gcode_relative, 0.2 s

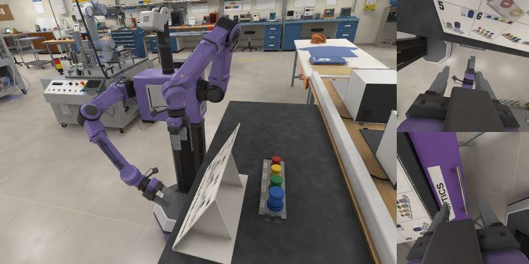R 464 111 732, 0 82 -57, -1 -57 -82, 68. L 401 169 1011, 0 0 -100, 100 0 0, 63. Base. Camera 1127 487 1502, -82 -27 -50, -27 96 -7

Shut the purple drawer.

T1 G91 G1 X-0.2 Y-17.0 Z12.0 A0.0 B0.0 C0.0 S93.2
T2 G91 G1 X-0.1 Y-7.1 Z4.5 A0.0 B0.0 C0.0 S86.8
